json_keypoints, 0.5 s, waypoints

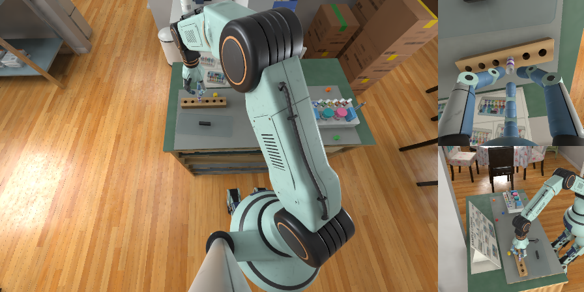R 534 288 936, 0 -1 -100, 70 72 -1, 23, tips 0 -19 146, 16 10 146, -17 10 147. Base. Camera 29 208 1493, 36 -2 -93, -4 -100 0
{"arm": {"points": [533.9, 289.8, 1056.2, 518.9, 273.1, 936.4, 548.6, 303.6, 935.9], "thumb": [0.0, -19.2, 146.5], "index": [16.4, 9.6, 146.4], "middle": [-17.2, 9.6, 146.6]}, "base": [0.0, 0.0, 0.000]}

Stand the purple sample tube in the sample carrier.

{"arm": {"points": [532.6, 287.1, 1022.6, 518.9, 271.6, 902.5, 548.2, 301.8, 902.6], "thumb": [0.0, -19.4, 146.5], "index": [16.5, 9.7, 146.3], "middle": [-17.3, 9.6, 146.5]}, "base": [0.1, 0.0, 0.000]}
